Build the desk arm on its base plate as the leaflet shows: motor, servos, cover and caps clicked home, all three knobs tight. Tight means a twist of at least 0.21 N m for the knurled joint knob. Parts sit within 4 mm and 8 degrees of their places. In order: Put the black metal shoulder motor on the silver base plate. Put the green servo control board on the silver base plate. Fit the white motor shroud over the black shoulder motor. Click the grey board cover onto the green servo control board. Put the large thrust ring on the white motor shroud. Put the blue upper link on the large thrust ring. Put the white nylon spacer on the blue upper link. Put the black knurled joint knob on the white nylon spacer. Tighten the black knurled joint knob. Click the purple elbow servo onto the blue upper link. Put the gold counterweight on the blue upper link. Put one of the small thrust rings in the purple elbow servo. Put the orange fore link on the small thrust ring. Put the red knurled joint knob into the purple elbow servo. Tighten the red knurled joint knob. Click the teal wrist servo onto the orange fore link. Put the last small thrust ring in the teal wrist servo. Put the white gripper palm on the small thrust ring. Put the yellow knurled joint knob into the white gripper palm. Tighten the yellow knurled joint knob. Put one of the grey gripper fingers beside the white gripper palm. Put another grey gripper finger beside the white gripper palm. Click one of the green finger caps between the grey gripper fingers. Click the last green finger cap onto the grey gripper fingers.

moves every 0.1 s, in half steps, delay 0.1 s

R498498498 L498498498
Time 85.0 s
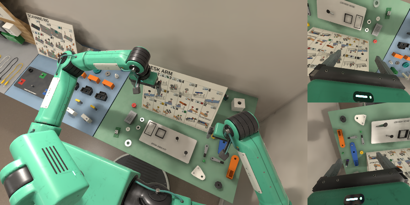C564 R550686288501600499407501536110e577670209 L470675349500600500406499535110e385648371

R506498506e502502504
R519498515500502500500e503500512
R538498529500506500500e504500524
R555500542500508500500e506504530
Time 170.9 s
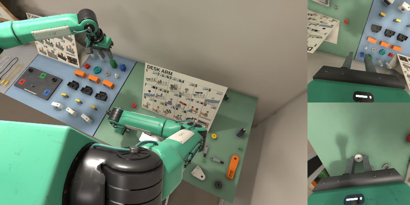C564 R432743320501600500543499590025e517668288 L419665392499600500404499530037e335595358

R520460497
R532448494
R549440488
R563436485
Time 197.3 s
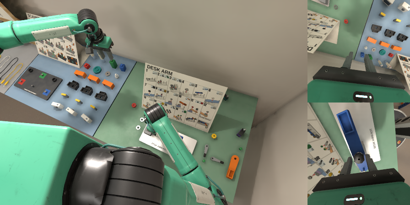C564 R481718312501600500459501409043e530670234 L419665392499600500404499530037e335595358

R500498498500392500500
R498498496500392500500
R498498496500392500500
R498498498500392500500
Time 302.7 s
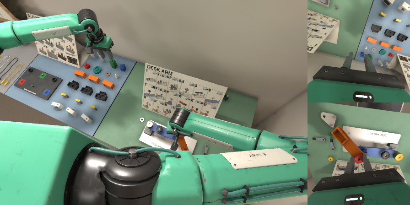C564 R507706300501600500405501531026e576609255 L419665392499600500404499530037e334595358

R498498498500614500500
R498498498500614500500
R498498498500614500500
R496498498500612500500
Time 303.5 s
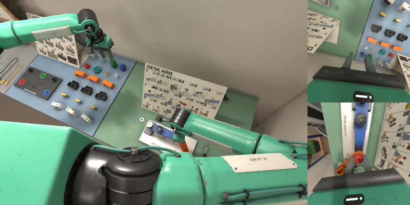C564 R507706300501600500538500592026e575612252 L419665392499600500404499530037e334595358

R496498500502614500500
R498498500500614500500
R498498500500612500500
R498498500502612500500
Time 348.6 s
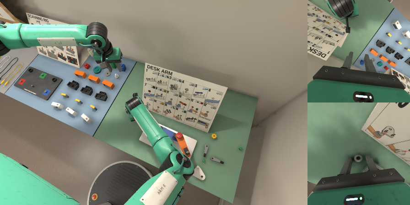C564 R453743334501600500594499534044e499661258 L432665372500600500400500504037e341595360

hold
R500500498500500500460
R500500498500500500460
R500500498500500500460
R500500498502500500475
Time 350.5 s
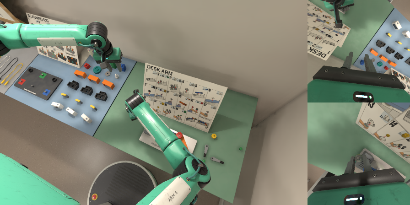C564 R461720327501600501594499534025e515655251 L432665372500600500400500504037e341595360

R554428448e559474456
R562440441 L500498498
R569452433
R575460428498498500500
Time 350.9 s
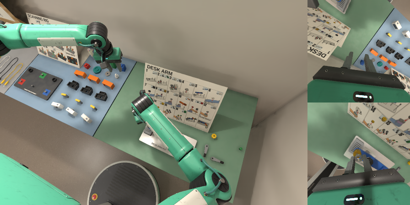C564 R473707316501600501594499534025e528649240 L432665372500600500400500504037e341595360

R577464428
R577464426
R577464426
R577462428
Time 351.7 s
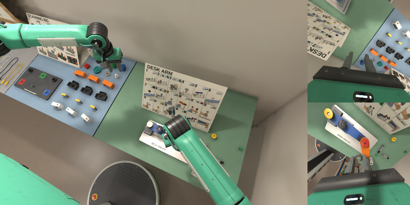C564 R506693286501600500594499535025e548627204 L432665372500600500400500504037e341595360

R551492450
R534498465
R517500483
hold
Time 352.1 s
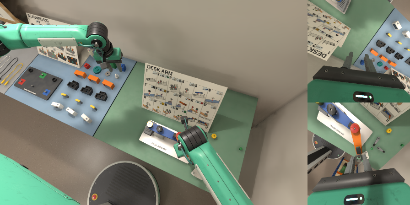C564 R514692278500600500594500535025e550619194 L432665372500600500400500504037e341595360

hold
R496498498
hold
hold
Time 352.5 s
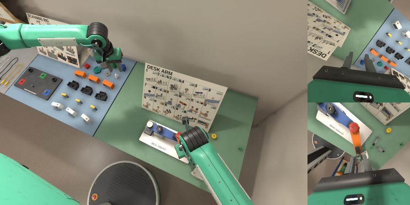C564 R514692278501600500594500535025e550619194 L432665372500600500400500504037e341595360

R496498498
R494498498
hold
hold
hold
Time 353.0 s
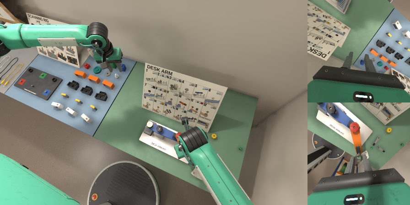C564 R514692278501600500594500535025e550620194 L432665372500600500400500504037e341595360

hold
R498500498502500500500
R498502498
R498504498
R498506500
R498508500
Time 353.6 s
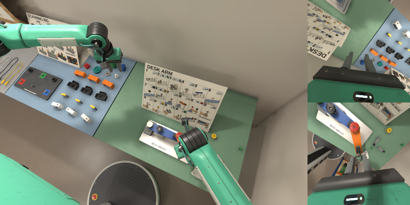C564 R514693278500600500594499535025e550620194 L432665372500600500400500504037e341595360

R496510500
R496508498
R498508498
R498508498
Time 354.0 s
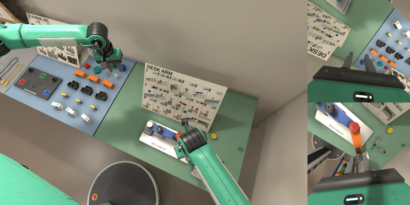C564 R514695278500600500594499535025e550621194 L432665372500600500400500504037e341595360

R498508498
R498508498
R498510500
R498510500
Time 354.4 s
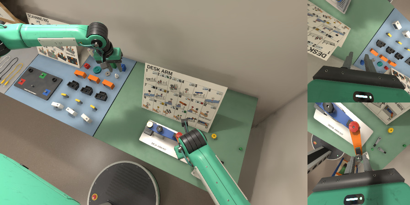C564 R514697278500600500594499535025e549622194 L432665372500600500400500504037e341595360

R498508498
R498508498
R498508498
R498508500
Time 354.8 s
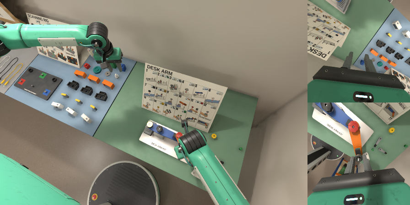C564 R514700278500600500594500535025e549623195 L432665372500600500400500504037e341595360

R496506500
hold
hold
R498498500
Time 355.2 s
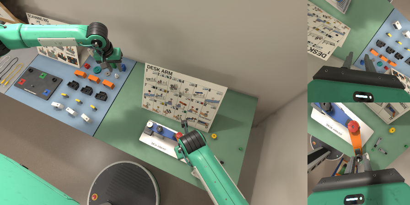C564 R514701278501600500594499535025e549623195 L432665372500600500400500504037e341595360

hold
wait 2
R498498498500500500514
R498498498500500500509
hold
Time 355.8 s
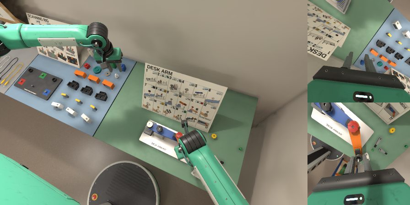C564 R514701278500600500594500535035e549623195 L432665372500600500400500504037e341595360

hold
hold
R498490498500502500500
R500478496500504500500
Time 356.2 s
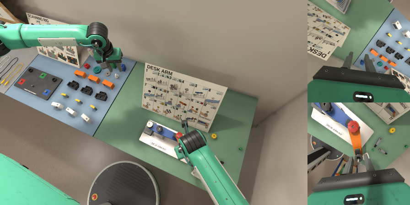C564 R514700278500600500594500534034e549623195 L432665372500600500400500504037e341595360

R505464490500512500500
R511456483500526500540
R518466473500542500540
R523486464500556500540
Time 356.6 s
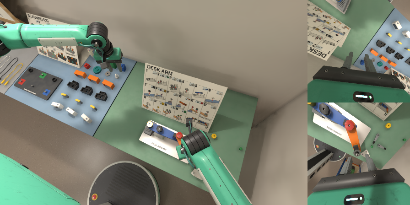C564 R517693275500600500599500517064e550617190 L432665372500600500400500504037e341595360

R529518460500564500520
R531548458498566500500
R529572460498564500500
R525584464500558500500
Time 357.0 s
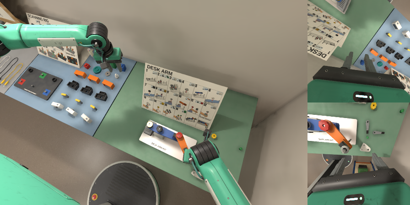C564 R523702267500600500596500470084e550615183 L432665372500600500400500504037e341595360

R522594468500552500500
R518598473500544500500
R514596477500538498500
R515586479500532498500
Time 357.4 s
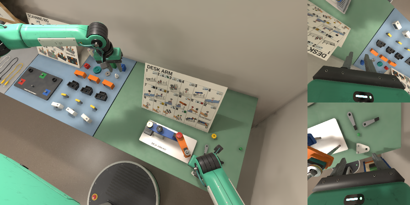C564 R528722261500600499580500441084e547621182 L433665372500600500400500504037e341595360

R511572481500526500500
R507552485500520500500
R501528492502512498500
R500510496
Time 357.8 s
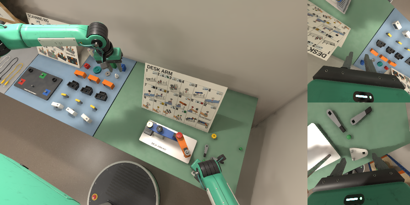C564 R530734258500600499570500429084e545627182 L433665372500600500400500504037e341595360

hold
hold
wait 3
R498496502
hold
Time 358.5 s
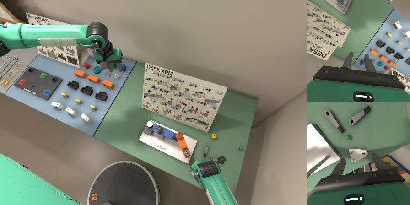C564 R530734258501600500570500429084e544627182 L433665372500600500400500504037e341595360

hold
hold
R496518498
R496538496
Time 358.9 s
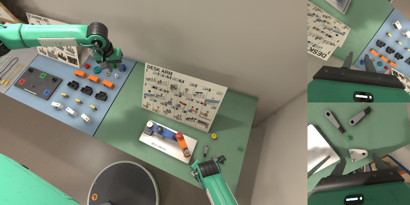C564 R530736258501600500570500429084e544628183 L432665372500600500400500504037e341595360

R496544496e491526517
R498534498
R498518500
hold
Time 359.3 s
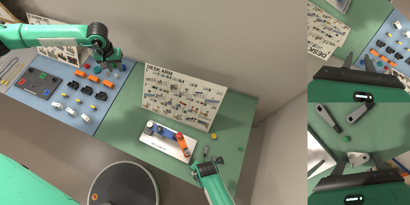C564 R530743258500600500570500429084e543632185 L433665372500600500400500504037e341595360

hold
R498498498500500500460
R498498498500500500460
R498498500500500500460
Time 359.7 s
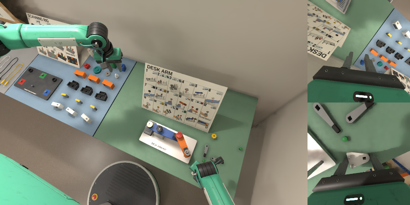C564 R530743258501600500570499429065e543632185 L433665372500600500400500504037e341595360

R496498500500500500490
R496498500500500500490
R498498500500500500490
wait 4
R498484500500498500500
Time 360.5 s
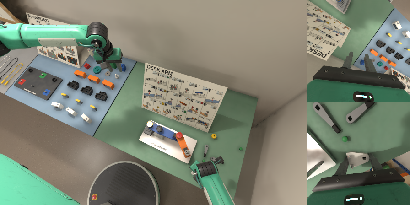C564 R530743258500600499570499429065e543632185 L432665372500600500400500504037e341595360

R496468502500496500500
R494444502500488500500
R490426505500480500500
R487408509500468500500
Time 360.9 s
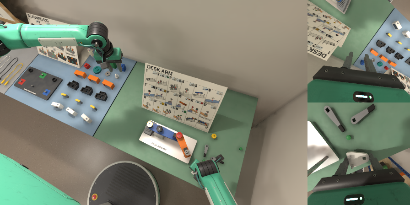C564 R529733259501600499576499435065e545626183 L433665372500600500400500504037e341595360

R485400511500458500500
R483402513498450500500
R479410516498442500500
R475422520500434500500
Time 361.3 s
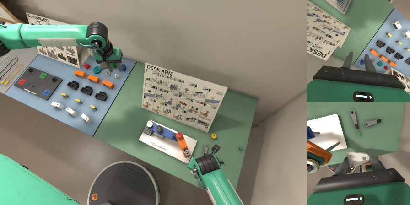C564 R526713262501600499594499466065e549617182 L432665372500600500400500504037e341595360

R474430522500430500500
R474434522500428500500
R474436522500426500500
R474442522500424500500
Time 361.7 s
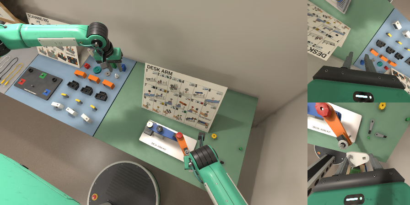C564 R521699267501600499599499517065e550614184 L433665372500600500400500504037e341595360

R474448522500424502500
R474462522500424500500
R471474520500424500500
R473488520500430500500
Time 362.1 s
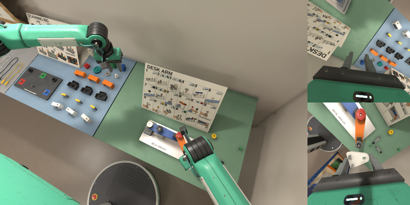C564 R516691272501600500575499566065e551614188 L432665372500600500400500504037e341595360

R477496518500436500500e502510532
R481502513500448500500
R485502509500464500500
R490502503500482500500
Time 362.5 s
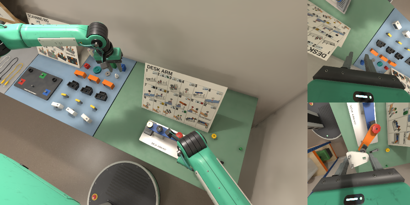C564 R512691275501600500545500589065e551616193 L433665372500600500400500504037e341595360

R496498500
hold
R498498500500500500500
hold
hold
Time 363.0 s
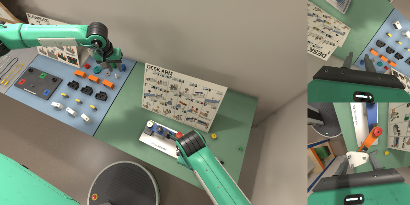C564 R512692275501600500542500591065e551616193 L432665372500600500400500504037e341595360

R498498498
R498498496500502500500
R498502496
R498506498
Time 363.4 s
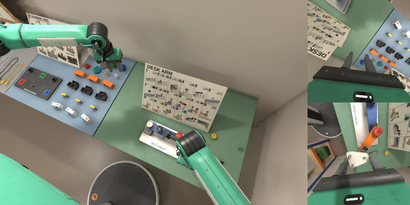C564 R512692275501600500543500590065e551616193 L432665372500600500400500504037e341595360

R498508498
R498508498
R498508500
R498508500
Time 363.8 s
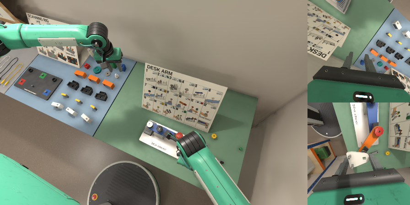C564 R512694275501600499543500590065e551617193 L432665372500600500400500504037e341595360

R496508498
R496510498
R498510500
R498508500
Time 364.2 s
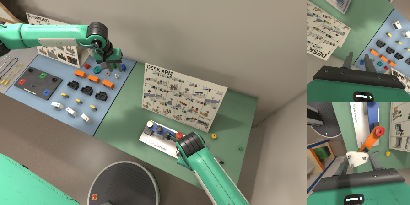C564 R512696275501600500543500590065e551618194 L432665372500600500400500504037e341595360

R498508498
R498508498
R498510498
R498514498
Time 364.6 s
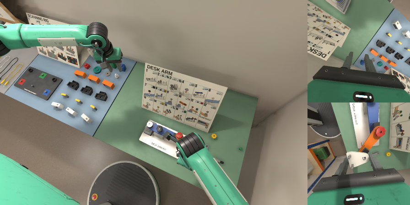C564 R512698275501600500543500590065e550619194 L432665372500600500400500504037e341595360

hold
R500500500500500500500
hold
hold
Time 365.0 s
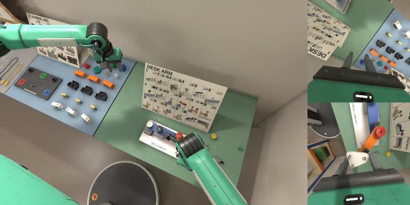C564 R512698275501600500543500590065e550619194 L432666372500600500400500504037e342595360

R498500498
hold
hold
R498500498498500500500
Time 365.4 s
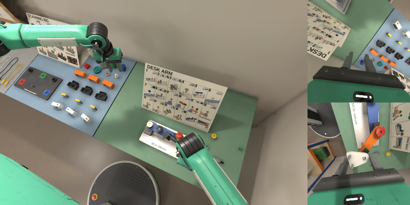C564 R512698275501600500543499590065e550619194 L432665372500600500400500504037e341595360

R498498498
hold
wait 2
R498502498
R498508498
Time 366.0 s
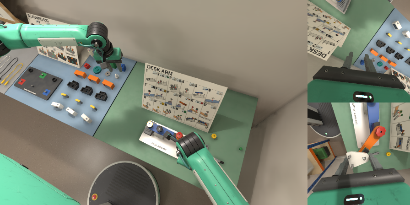C564 R512698275501600499543500590065e550619194 L432665372500600500400500504037e341595360

R498510498
R498514498
hold
R500500500500500500500
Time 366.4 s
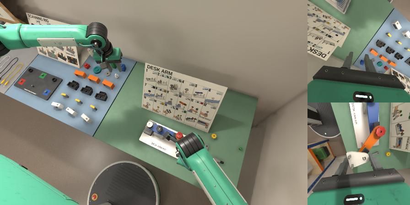C564 R512698275501600500543499590065e550619194 L432665372500600500400500504037e342595360

R498498500
hold
R498500498500500500500
hold
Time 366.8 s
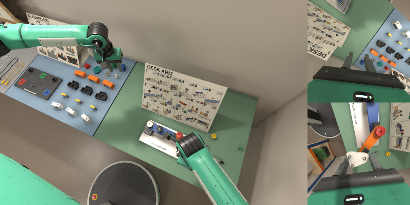C564 R512698275501600500543500590065e550619194 L433665372500600500400500504037e341595360

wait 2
R498502498
hold
R496504498
R498504498498500500500
hold
